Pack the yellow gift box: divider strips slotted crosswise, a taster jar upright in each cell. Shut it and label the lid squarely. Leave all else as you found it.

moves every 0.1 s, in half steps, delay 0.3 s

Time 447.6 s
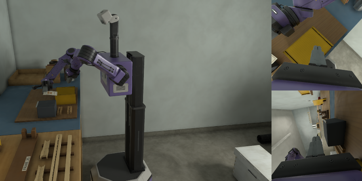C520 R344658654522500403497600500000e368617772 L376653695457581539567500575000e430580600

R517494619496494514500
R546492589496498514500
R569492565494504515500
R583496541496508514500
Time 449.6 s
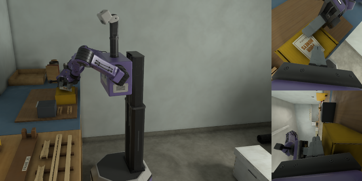C520 R361662693522498402480598494000e387617806 L376665695457581539567500575000e426584602

R497498499 L500504500500500500500
R485496497
R471496493
R457494490
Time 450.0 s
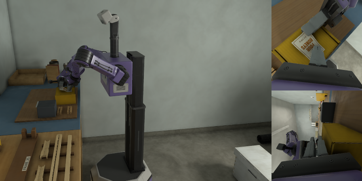C520 R361662693521499402480598494012e387617806 L376667695456581539567500575000e425585602

R450492489
R460494490
hold
R489498497
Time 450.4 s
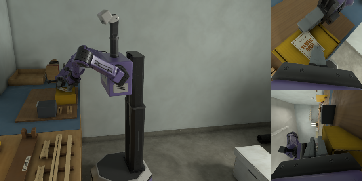C520 R357662692521499402480598494012e385617805 L376667695456581539567500575000e425585602

hold
hold
hold
R498480508500500500507 L497492499
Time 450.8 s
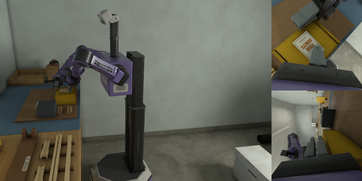C520 R353661691521499402480598494012e383616802 L376667695456581539567500574000e425585602

R496460518500500500530 L490482499
R492444539 L471482493
R487440558500500500527 L455490489
R484442573 L457506490
R481446584499500498525 L471516493
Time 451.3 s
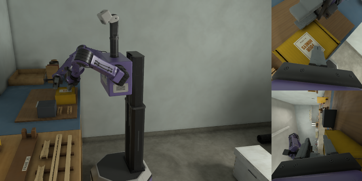C520 R353658692521499402480598494042e384615803 L375666695456581539567500574000e425585602

R480454587 L486516496
R483462583
R489474561500498500500 L494494497
L484484495
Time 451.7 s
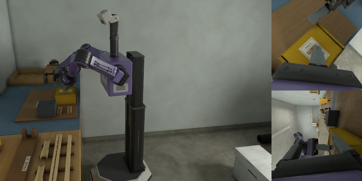C520 R351650702521499402480598494094e391614810 L369666693457581539567500575000e424586602

L465484490
L451492486
L459506489
L475516493
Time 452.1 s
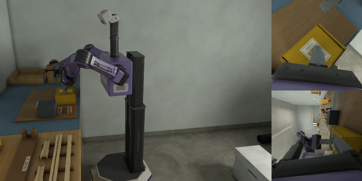C520 R348645713521498402480598494094e398615815 L368667693456581539567500574000e424587602

L489514497
hold
R500500500
hold
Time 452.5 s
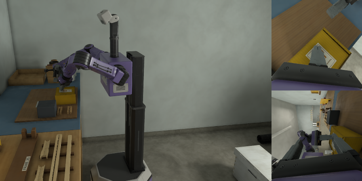C520 R348645713522499402480598494094e398615815 L362666691457581539567500575000e423588602

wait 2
L502478492500500500509
L504452482500498500533
L508426461
L517414440500500500532
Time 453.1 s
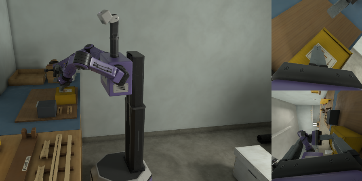C520 R348645713522498402480598494094e398615815 L362667691456581539567500574000e422589602

L523416418
L525422406500500500531
L525436398
L525448406
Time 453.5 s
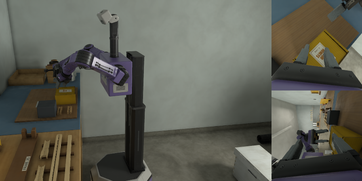C520 R348645713522498402480598494094e398615815 L363658687456581539566500575063e428586597

L518466430
hold
hold
hold
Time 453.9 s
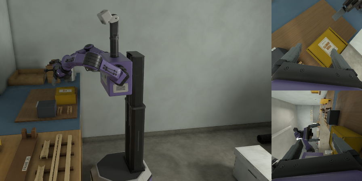C520 R348645713522499402480598494094e398615815 L366647672456581539566500575094e441587585

hold
hold
hold
hold
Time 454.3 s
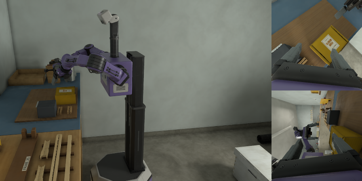C520 R348645713522499402480598494094e398615815 L368645667456581539566500575094e445588582

L500498500
L502498499
hold
hold
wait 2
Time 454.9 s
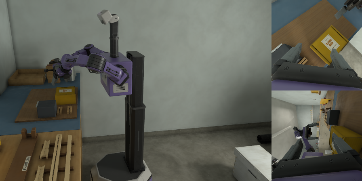C520 R348645713522499402480598494094e398615815 L368645667456581539566500575094e445588582

hold
hold
hold
hold
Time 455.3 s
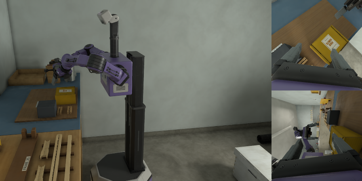C520 R348645713522499402480598494094e398615815 L368645667456581539566500575094e446588582

hold
hold
hold
hold
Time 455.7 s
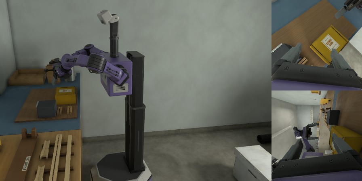C520 R348645713522499402480598494094e398615815 L368645667456581539566500575094e446588582

done
